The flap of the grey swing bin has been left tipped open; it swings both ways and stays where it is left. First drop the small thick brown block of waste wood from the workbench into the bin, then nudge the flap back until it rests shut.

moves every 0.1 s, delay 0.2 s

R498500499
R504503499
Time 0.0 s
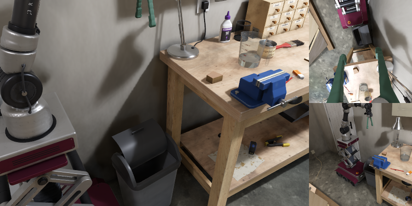C536 R494601512500600500451500587096e421528459

R514508500501499498500
R526515501502499497500
R534519501503499496500
R540523501503498495500
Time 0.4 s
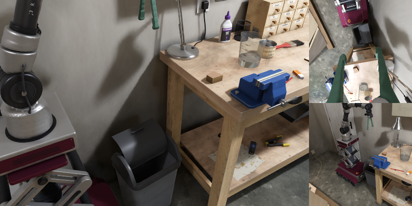C536 R502605513502600501450500586096e425530460

R543526501504497494500
R545527502505497493500
R545528502505497492500
R544528503505497492500
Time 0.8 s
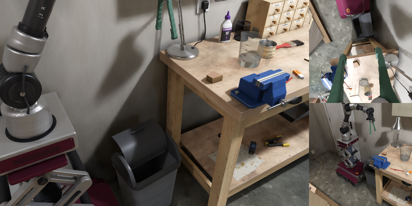C536 R519616514509599507447499584096e436536463

R543528503505497492500
R543529503505497492500
R542530504505497492500
R542532504505498492500
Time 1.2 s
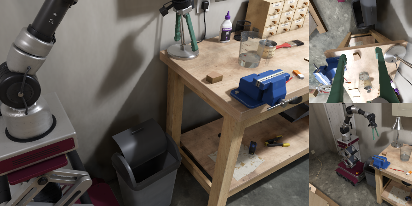C536 R542630516519597515442499582096e448543465

R540534505505498492500
R535534505504498493500
R530532506504498494500
R521528505
